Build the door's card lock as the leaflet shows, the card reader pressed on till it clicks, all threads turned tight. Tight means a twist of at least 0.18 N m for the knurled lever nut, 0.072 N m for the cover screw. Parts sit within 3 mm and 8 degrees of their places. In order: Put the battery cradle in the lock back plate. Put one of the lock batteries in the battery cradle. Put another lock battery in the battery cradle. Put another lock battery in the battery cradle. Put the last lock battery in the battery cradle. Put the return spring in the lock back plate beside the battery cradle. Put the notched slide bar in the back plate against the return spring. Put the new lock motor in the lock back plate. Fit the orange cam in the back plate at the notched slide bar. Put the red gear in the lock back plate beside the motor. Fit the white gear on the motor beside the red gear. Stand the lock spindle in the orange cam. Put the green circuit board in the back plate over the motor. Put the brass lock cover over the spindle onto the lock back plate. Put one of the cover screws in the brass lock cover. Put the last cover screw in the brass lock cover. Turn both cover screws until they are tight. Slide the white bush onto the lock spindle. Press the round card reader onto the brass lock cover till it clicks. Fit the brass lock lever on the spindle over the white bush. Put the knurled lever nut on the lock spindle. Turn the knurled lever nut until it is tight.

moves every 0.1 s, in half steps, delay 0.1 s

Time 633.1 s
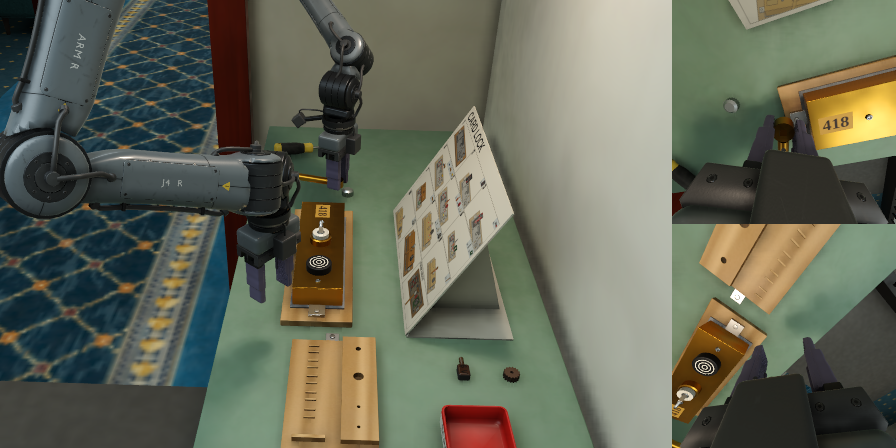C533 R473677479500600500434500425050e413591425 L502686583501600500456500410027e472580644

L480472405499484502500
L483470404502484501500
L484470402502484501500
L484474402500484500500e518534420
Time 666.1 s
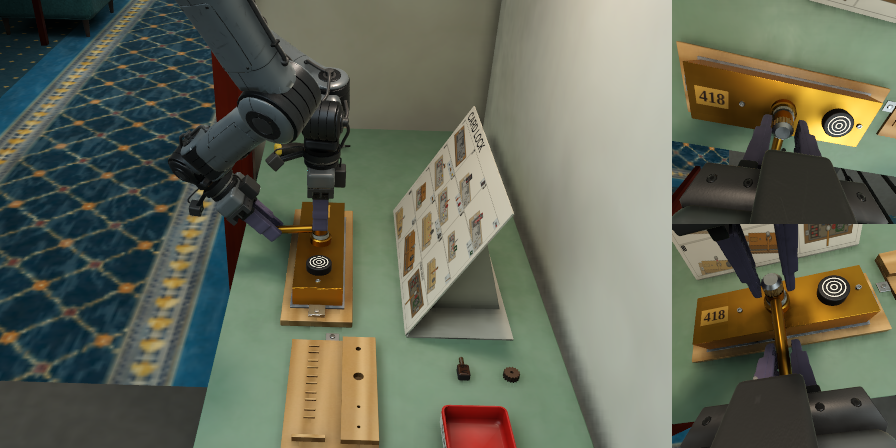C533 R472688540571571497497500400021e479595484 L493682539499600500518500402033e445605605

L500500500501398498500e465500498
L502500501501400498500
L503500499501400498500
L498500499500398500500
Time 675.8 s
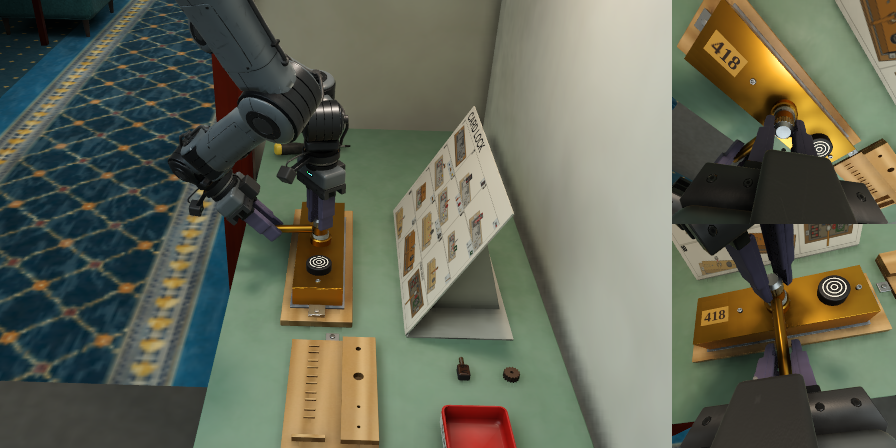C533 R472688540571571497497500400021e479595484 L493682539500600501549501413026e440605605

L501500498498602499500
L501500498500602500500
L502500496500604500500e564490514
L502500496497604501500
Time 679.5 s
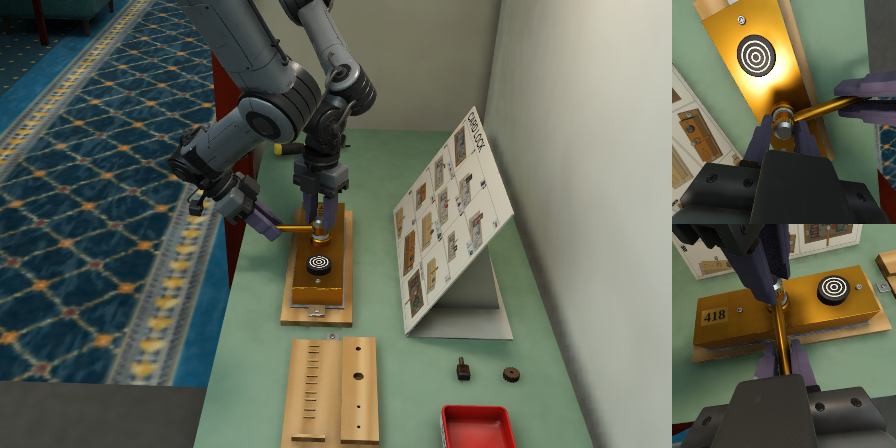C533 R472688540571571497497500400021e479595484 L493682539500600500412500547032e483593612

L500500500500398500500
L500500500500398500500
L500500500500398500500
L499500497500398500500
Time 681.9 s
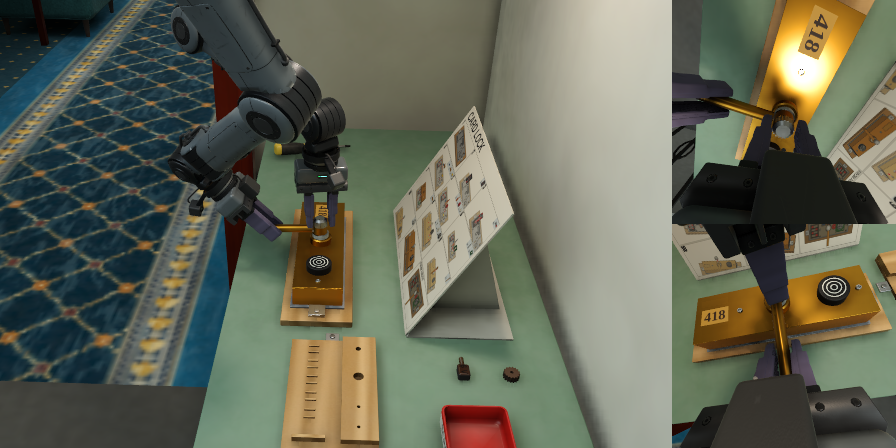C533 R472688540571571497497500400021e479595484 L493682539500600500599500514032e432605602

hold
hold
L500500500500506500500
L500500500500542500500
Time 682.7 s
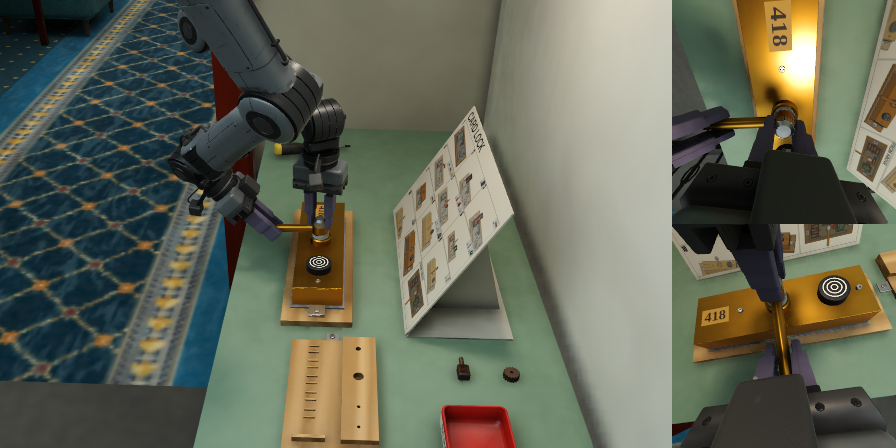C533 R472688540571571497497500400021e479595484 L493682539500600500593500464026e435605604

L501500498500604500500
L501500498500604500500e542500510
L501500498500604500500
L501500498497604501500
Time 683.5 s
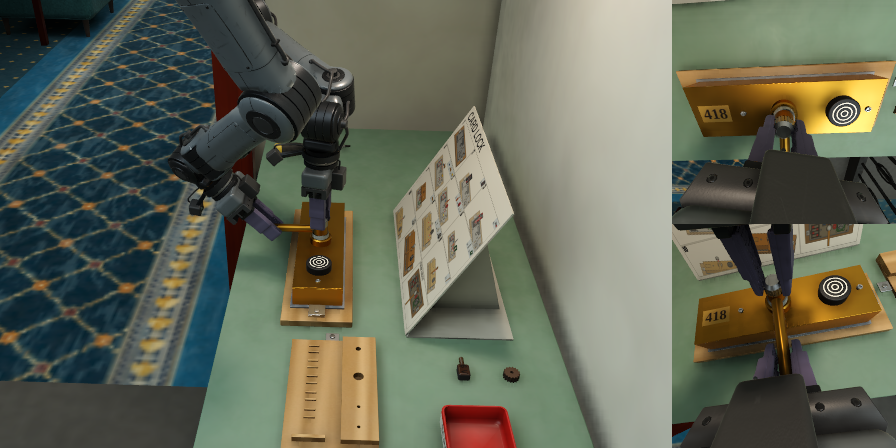C533 R472688540571571498497500400021e479595484 L493682540500600501465501406026e454604608

L501500498497606501500
L499498497500604500500
L498498499500604500500
L500500500499606502500e566472506
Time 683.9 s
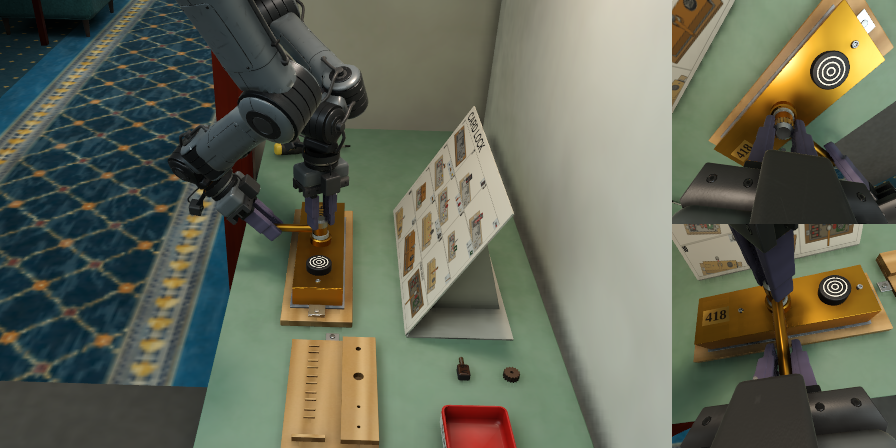C533 R472688540571571498497500400021e479595484 L493682539501600500406501467025e472598612

L500500500500606500500
L500498500500604500500
L500498500500606500500
L499500497500606500500
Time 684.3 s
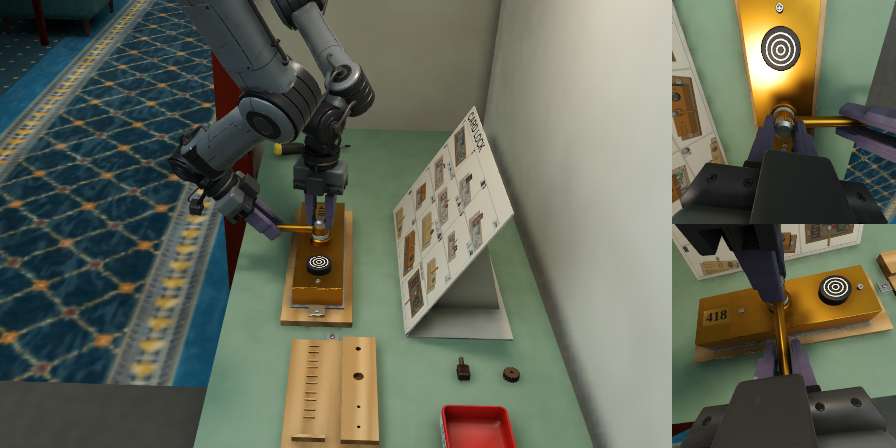C533 R472688540571571498497500400021e479595484 L493682540500600500406500534027e481594612

L499500497500604500500
L497500496500606500500
L498498499500604500500
L500498500500604500500
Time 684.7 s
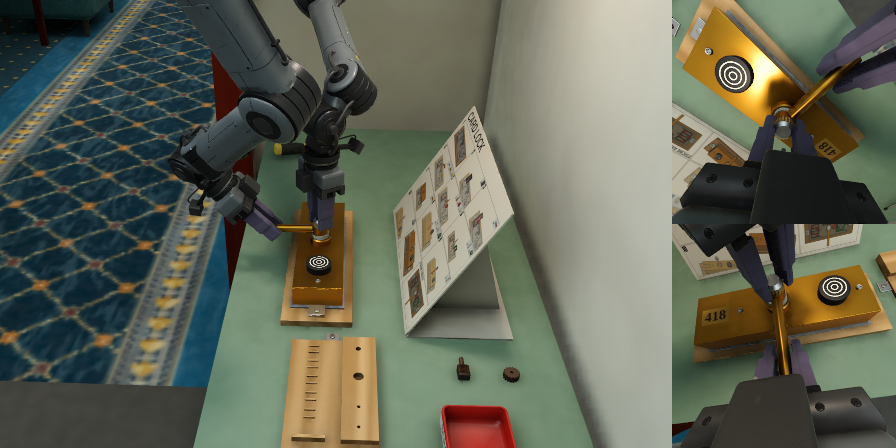C533 R472688540571571498497500400021e479595484 L493682539500600500457500590026e491588611

R500500496 L498498499500600500500
L501498498500562500500
hold
hold
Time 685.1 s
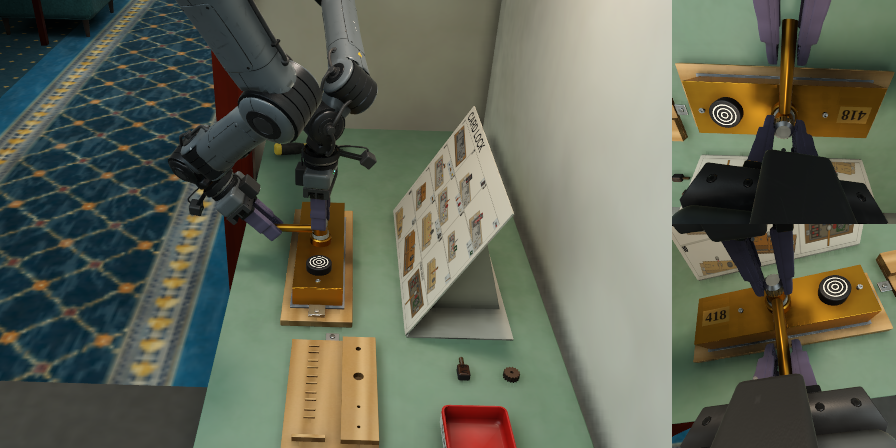C533 R472688540571571498497500400021e479595484 L493682539500600500521500598026e499583608

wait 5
R501500498500500500505 L498498499500502500510
L498498499500502500507
hold
hold
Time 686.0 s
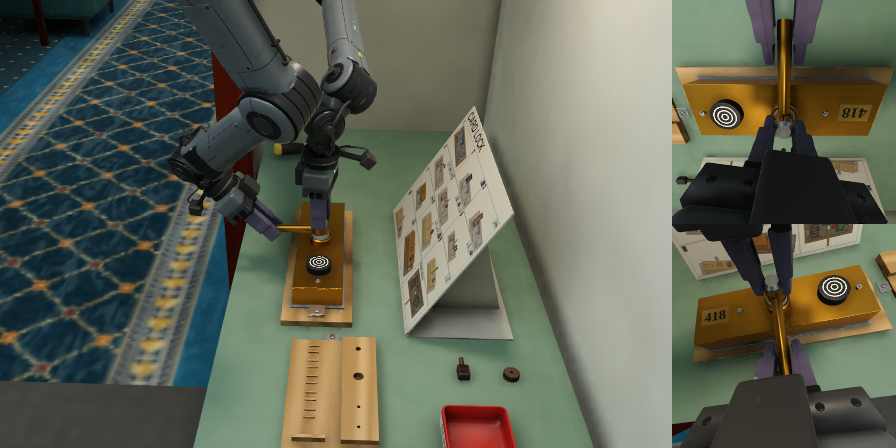C533 R472688540571571498497500400021e479595484 L493682539500600501521499598031e499583608

L502500501
hold
hold
hold
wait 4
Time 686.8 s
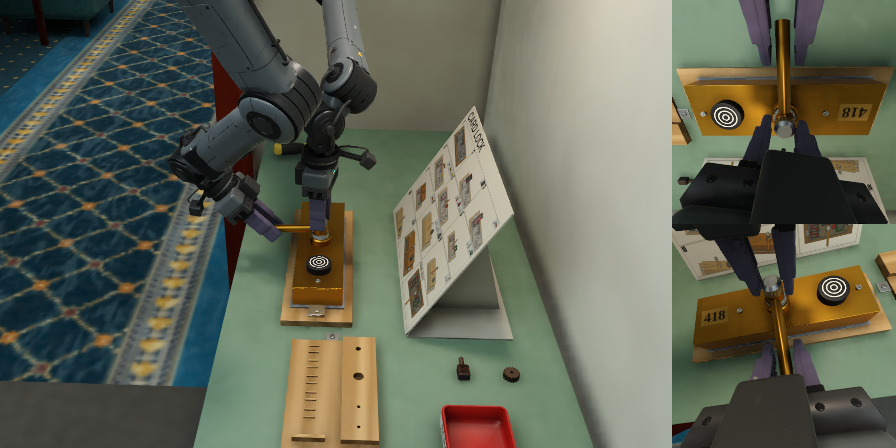C533 R472688540571571498497500400026e479595484 L493682539500600500522500598033e499583608

R484486501 L501478503
R470470501500500500534 L499458506500494500527
R463458502 L492460521500470500500
R467454495499500502500 L484472537500446500500e485498544
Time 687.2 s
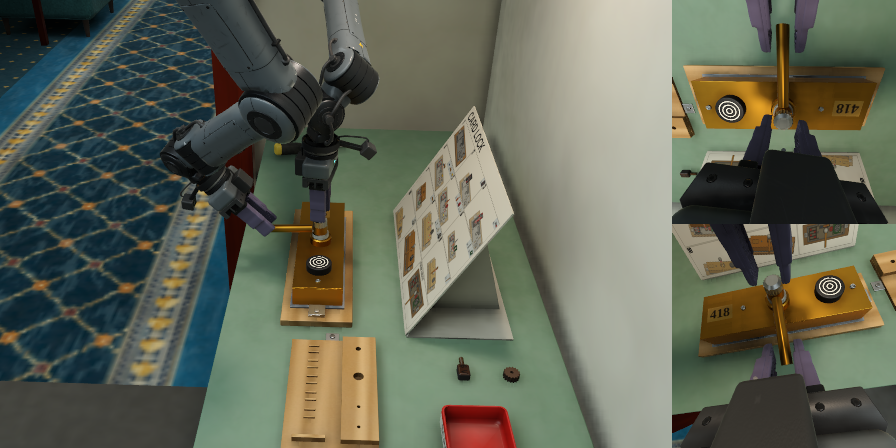C533 R468683540571571498497500400026e479595484 L493676540500600500517500599033e499581610

R483460471499500515500 L479482546500434500500
R507470441501500530500 L479490546500432500500
R519478418501500538500 L480494544500430500500
R516482414501500543500 L480494544500432500500
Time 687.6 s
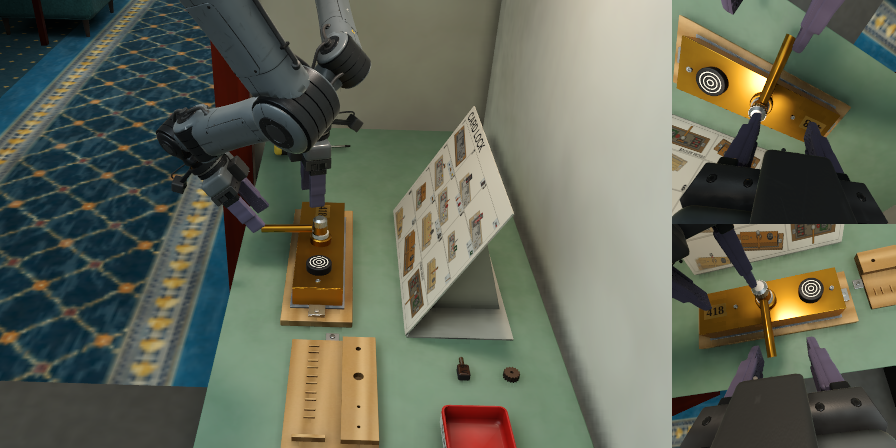C533 R466675529555583498497500400060e487592465 L488672552500600500462500592060e492582623

R514484424502500541500 L482494540500442500500
R513486435501500534500 L486494533499452502500
R511486443500500531500 L487496531500456500500
R510488454501500525500 L489498526500462500500
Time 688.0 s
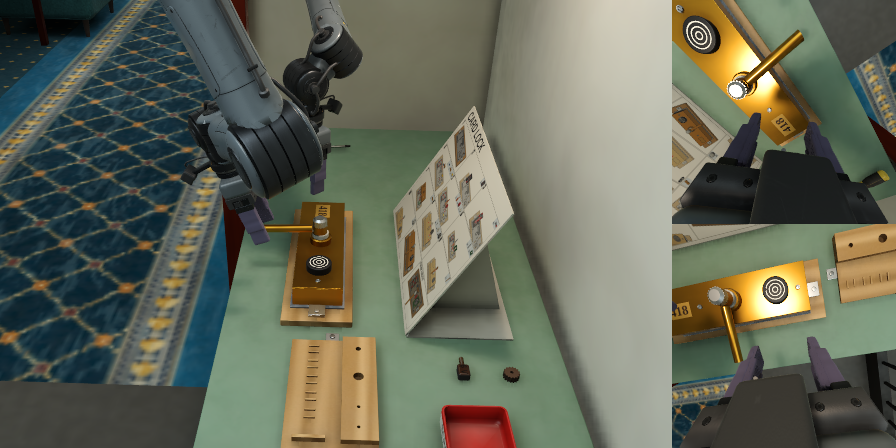C533 R469671515533595499497500400060e480590438 L485671559500600500431500573060e487582631

R507492459502500519500 L490498520500470500500
R511492470502500514500 L494496517500476500500
R509492473500502513500 L494498517500478500500
R511492474500502513500 L492498516500478500500
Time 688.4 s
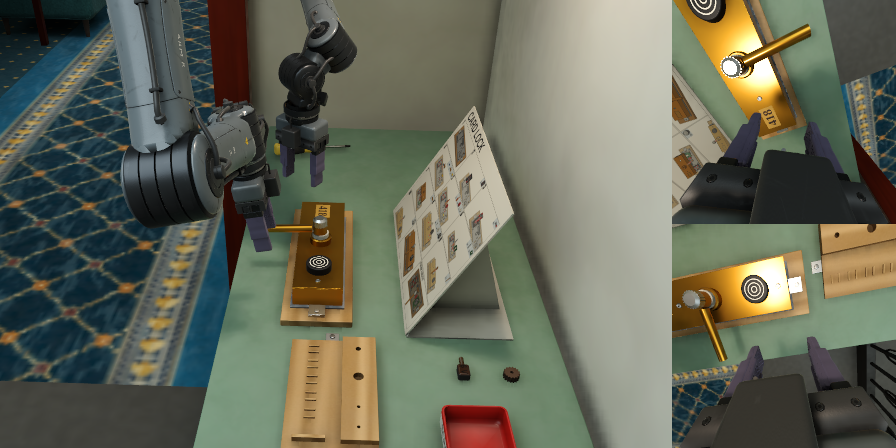C533 R470669507518598500497500400060e453592421 L484670563500600500417500555060e482581636

R510492471500500513500 L492496516502478501500
R511492470501500516500 L492496521500468500500
R512490468501502516500e352512580 L487496530500456500500
R504494466499502515500e376504590 L482494540500448500500
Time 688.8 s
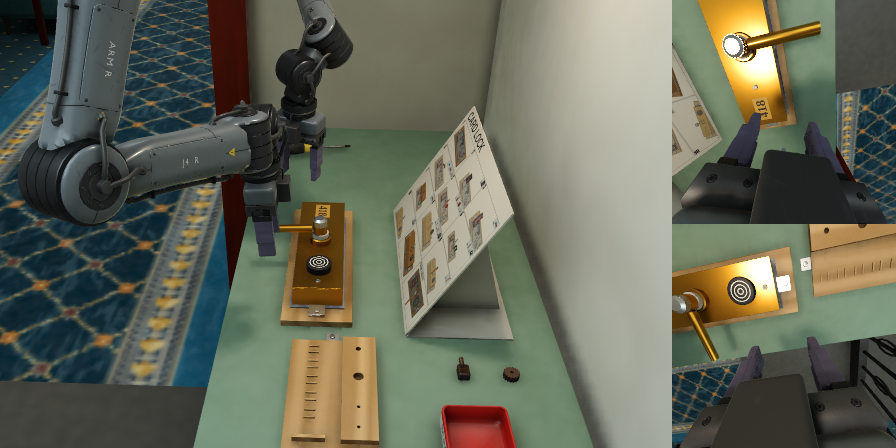C533 R472668500506600501497501400060e424595427 L482670567500600500406500535060e479581640

R503496472497502510500e435502559 L482494540500438500500
Re485502517 L482492545500432500500
R505498498 L481492546500430500500
L481492546500434500500
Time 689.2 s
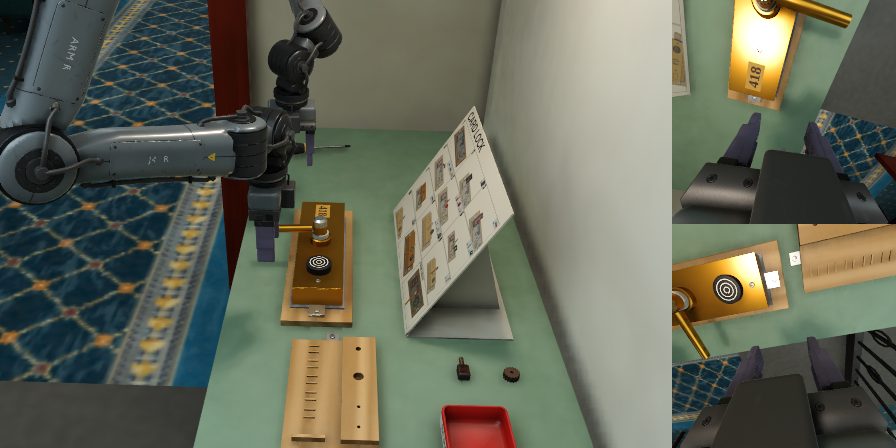C533 R472667496500600500497500400060e406595440 L477668578500600500402500481060e468575651

L484494537500446500500
L489496526500462500500
L495498511500482500500
L498498504500494500500
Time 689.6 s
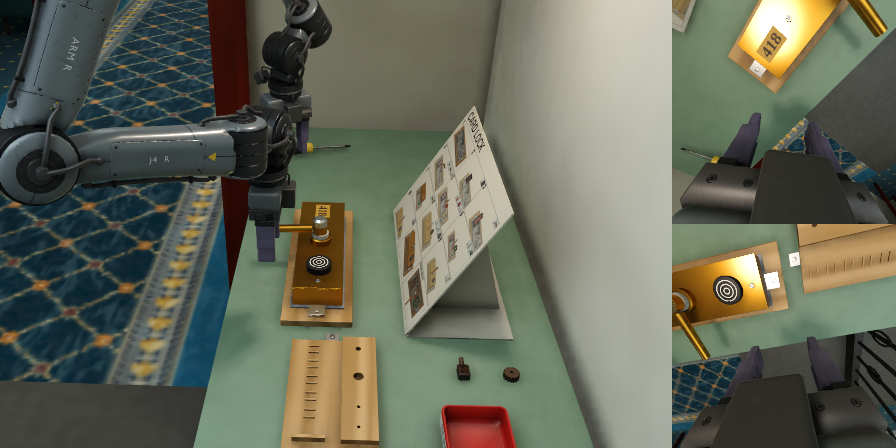C533 R472667496500600500497500400060e406596440 L475667584500600500412500453060e463572656

L500500500
hold
hold
hold
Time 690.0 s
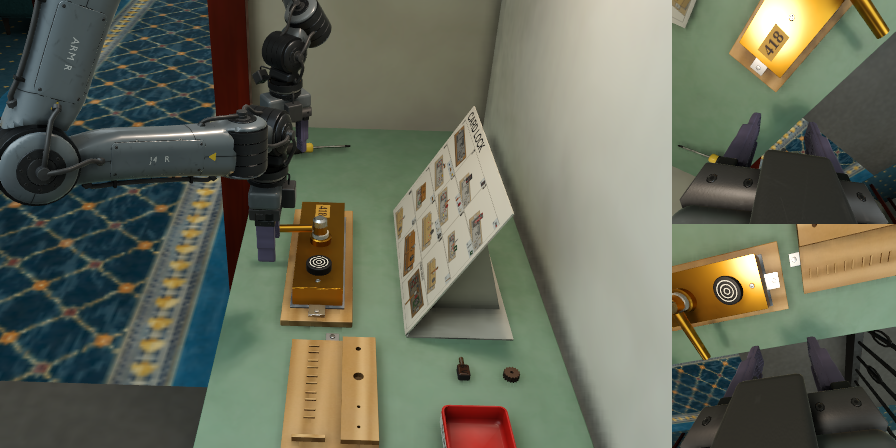C533 R472667496500600500496500400060e407596440 L475667584500600500412500452060e463571656

hold
hold
hold
hold
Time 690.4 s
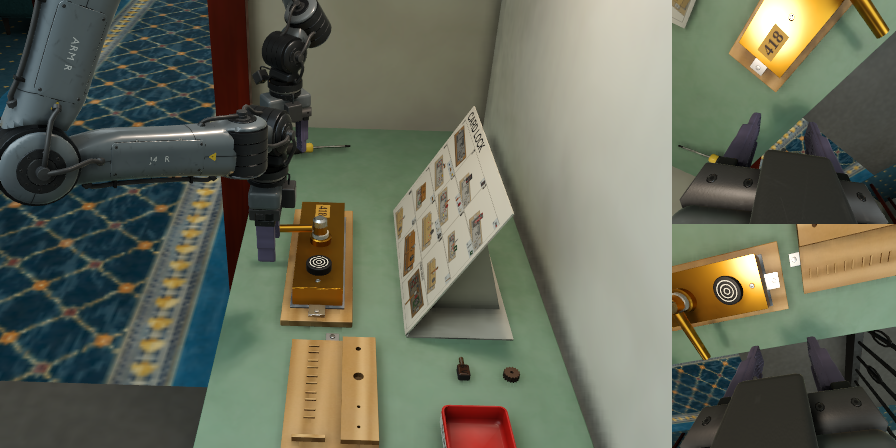C533 R472667496500600500496500400060e407596440 L475667584500600500412500452060e463571656

done
